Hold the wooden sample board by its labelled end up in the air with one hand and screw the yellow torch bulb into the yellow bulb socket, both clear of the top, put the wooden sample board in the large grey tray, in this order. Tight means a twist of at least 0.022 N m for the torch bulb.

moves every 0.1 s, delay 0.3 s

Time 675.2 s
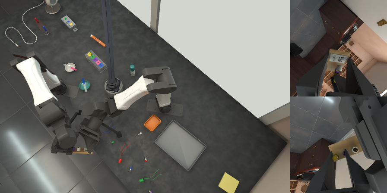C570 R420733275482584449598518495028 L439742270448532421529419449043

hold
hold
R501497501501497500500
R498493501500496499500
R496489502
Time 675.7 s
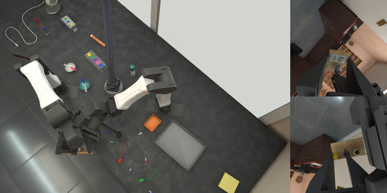C570 R419732274475582448596530501028 L439742270449532420529419449043

R496487504499499497480
R496488504
hold
L500501498499499501500
R501493502499499497500
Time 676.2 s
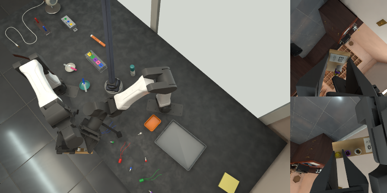C570 R417730275476582448595530503010 L439742270449532420529419449043

R502495502498504489497
R504498502496509479500
R506501501495516466500
R507501501494521456500
R507501500494524451500
R507501500493525449500
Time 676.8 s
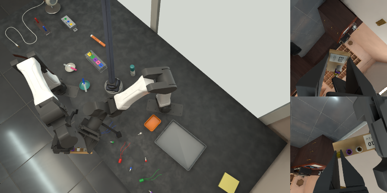C570 R417730275482583448598518496009 L439741270448531420530419449043

R507500500493526449500
R506500500493525449500
R505501500493525450500
R505503500493525451500
R504505500495523456500
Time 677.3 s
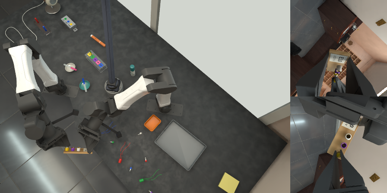C570 R419731274523574437573444460009 L439741270448531420530419449043

R503509501497520461500
R502511502499515469500
R501512504500510479514
R501512505502505489500
hold
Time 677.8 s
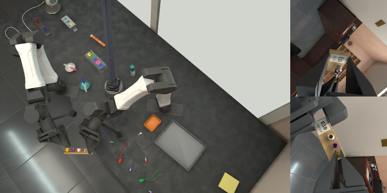C570 R421730272538538416492411455009 L440741270449531420530419450043

R501507501502501499500
hold
hold
hold
R500503501502494511500
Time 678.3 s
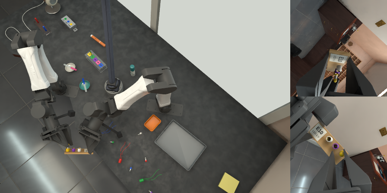C570 R421732273537530412470414458023 L440742270449532420530419449043

R499500500503488523500
R499498500506480535500
R498497500507477543500
R496495500507475547500
R495496501507473549500
R497498502507473549500
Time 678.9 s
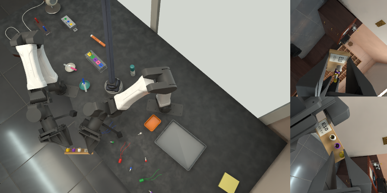C570 R421732273539544419501412453023 L440742270449532420529419449043

R499501503507473551500
R498500503507473550500
R497499502507473550500
R498499501506476545500
R499499502505480539500
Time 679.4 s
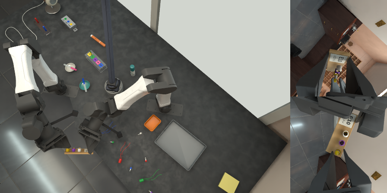C570 R419731273519577440581452465023 L440742270449532420529419449043

R499499502504484530500
R499499500503488522485
R500499500502493513500
hold
hold
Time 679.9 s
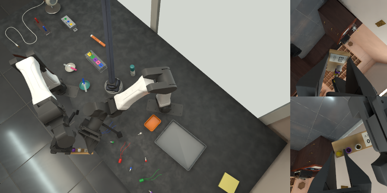C570 R418730274482583447598520499023 L440742270449532420529419449043

R501500499500500500500
R501500499499505492497
R502499500497510481500
R503499500495517466500
R504498499494522456500
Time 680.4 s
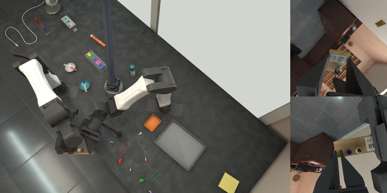C570 R418730274477582447595530504009 L440742270449532420529419449043

R504498499493525450500
R504497499492526448500
R504496499492526448500
R503496499492526448500
R503497499492526449500
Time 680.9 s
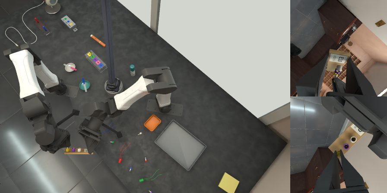C570 R419731274511582443590468471009 L440741270449531420530419450043

R502497499492527449500 L499501500
R501498500493524454500
R500499501494521460500
R499499501496516468500
R498500501497512477514
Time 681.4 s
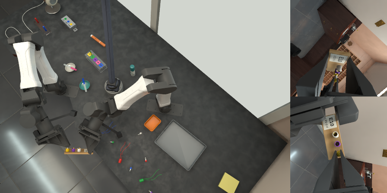C570 R420730273538549422515413453009 L440741270449531420530419450043

R499500502498507487500
hold
hold
hold
hold
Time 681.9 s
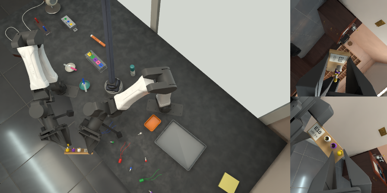C570 R420730273537529412470414459023 L440741270449531420530419450043

R500500501501495510500
R500500500503488522500
R499497499504481534500
R498497498505477543500
R498499499507475548500
R497500501507474550500
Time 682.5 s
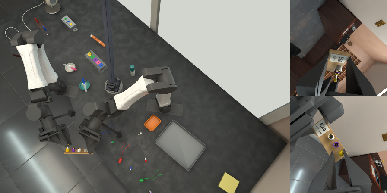C570 R420731273539539417491412454023 L440741270449531420530419450043

R499500503507473550500
R499500503508472551500
R499499502507473550500
R498499502507474550500
R498499502506477545500
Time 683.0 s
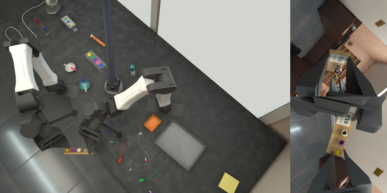C570 R419730273523574437575445462023 L440741270449531420530419450043

R498499501506479540500
R499499501504484531500
R500499500503488523485
R500499500502493513500
hold
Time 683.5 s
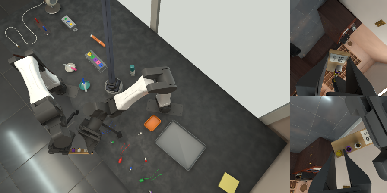C570 R418730274484583447599517497023 L440741270449531420530419450043

hold
R500500499500501500500
R501499500499505492497
R502499500497510481500
R503499500495516467500
R504499500493522456500
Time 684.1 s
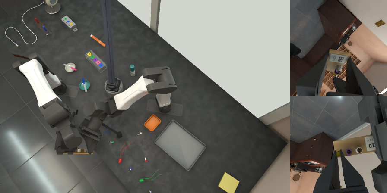C570 R418730274477582447595530504009 L440741270449531420530419450043

R504498499493525450500
R504497499492526448500
R504496499492526448500
R503495499492526448500
R502495499492526448500
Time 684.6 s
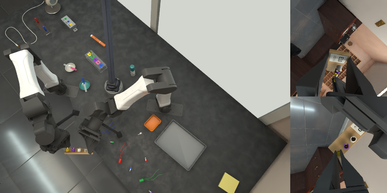C570 R419731273511582443590468471009 L440741270449531420530419450043

R502496499492526450500
R501497500493524454500
R500498500494521459500
R499498501495516468500
R499498502496512477514
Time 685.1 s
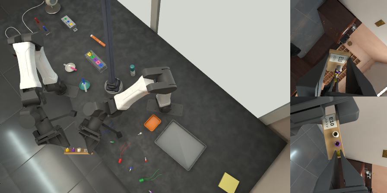C570 R420730272538550422516413453009 L439741270449531420530419450043

R499498502498507487500
hold
R499498501499501498500
hold
R500499502
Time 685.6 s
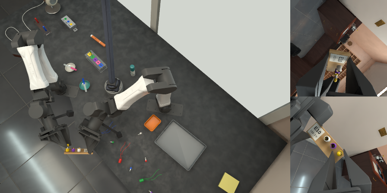C570 R420730272537530412470414458023 L439741270449531420530419450043

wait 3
R500499500501495510500
R500500500503488522500
R500497499504481534500
R499497498505477543500
R499498499506475548500
